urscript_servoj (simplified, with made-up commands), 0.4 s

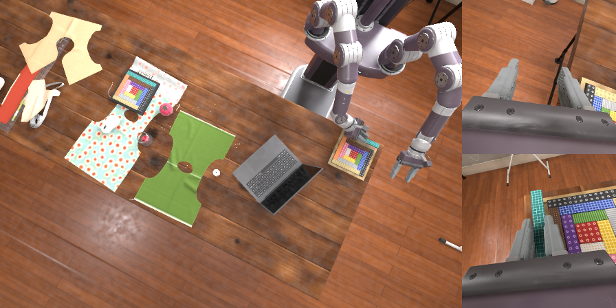R joints -37 35 55 55 -84 -43 -136, 405 261 919, -2 83 -56, 100 2 0, 20. L joints 40 15 59 75 127 26 32, 515 471 955, 76 17 -63, 22 -97 0, 62. Torso joints 723. Base. Camera 942 -194 2226, -13 -7 -99, -45 89 -1
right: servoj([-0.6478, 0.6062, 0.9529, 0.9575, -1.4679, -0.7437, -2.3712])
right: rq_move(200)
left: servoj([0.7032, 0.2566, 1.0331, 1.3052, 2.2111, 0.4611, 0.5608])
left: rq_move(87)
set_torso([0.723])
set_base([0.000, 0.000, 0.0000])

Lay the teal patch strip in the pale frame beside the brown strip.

right: servoj([-0.6446, 0.6078, 0.9546, 0.9569, -1.4680, -0.7459, -2.3744])
right: rq_move(255)
left: servoj([0.7011, 0.2526, 1.0365, 1.3069, 2.2153, 0.4610, 0.5580])
set_base([0.000, 0.000, 0.0002])
